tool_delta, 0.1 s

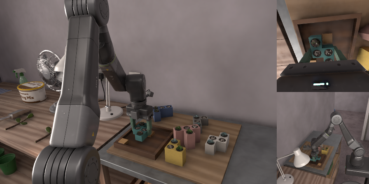R -33 506 844, 0 100 0, 84 0 -54, 71. Camera 567, -3 36 93, 100 9 0

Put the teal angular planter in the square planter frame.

R500502516500500500490
